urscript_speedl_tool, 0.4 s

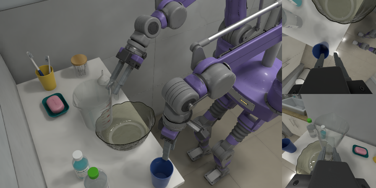R -96 610 579, -50 65 -58, -76 -1 65, 22. L 86 685 383, -4 100 -7, 50 8 86, 32. Camera 827, 0 74 67, 100 0 0

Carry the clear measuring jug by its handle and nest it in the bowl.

speedl(in_tool([-0.088, -0.156, -0.070, -0.49, 0.00, 0.42]), a=5) # right
rq_move(254) # right
speedl(in_tool([0.000, 0.000, 0.000, 0.00, 0.00, 0.00]), a=5) # left
rq_move(152) # left
